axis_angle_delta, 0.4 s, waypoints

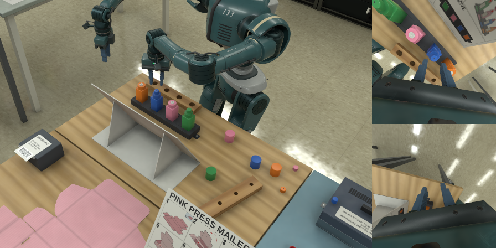R 498 -299 1011, 0 2 -100, -64 -77 -1, 33. L 382 -24 1025, 1 1 -100, 82 -58 0, 32. Base. Camera 935 1146 2050, -37 -61 -70, -87 48 4

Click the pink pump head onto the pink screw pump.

right position: 0.0 0.0 0.0
left position: 0.0 0.0 0.0
base: -1.9 -2.2 6.4
